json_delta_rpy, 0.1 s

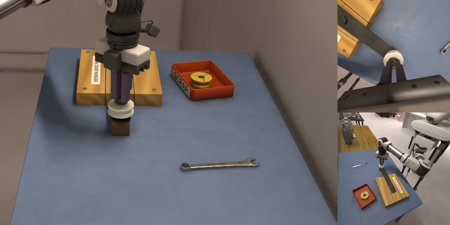R 606 -191 95, 0 -1 -100, 52 -85 1, 12. Base. Camera 190 -1199 679, 41 77 -50, 90 -44 7

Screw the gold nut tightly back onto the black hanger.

{"arm": {"rotation": {"roll": 0.1, "pitch": 0.1, "yaw": -12.5}, "grip": 0.00}}
